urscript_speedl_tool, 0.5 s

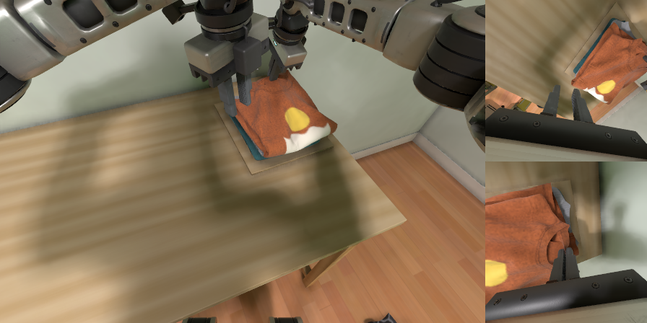R 78 339 551, -12 94 31, -37 -33 87, 2. L -8 253 325, 10 99 4, 70 -10 71, 24. Base. Head 0 52. Camera 1262, 0 79 62, 100 0 0

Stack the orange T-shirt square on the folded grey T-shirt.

speedl(in_tool([0.018, 0.028, 0.061, -0.20, 0.01, -0.01]), a=5) # right
rq_move(246) # right
speedl(in_tool([0.000, 0.000, 0.000, 0.00, 0.00, 0.00]), a=5) # left
rq_move(200) # left
set_base([0.000, 0.000, 0.000])
set_head([0.00, 0.00])
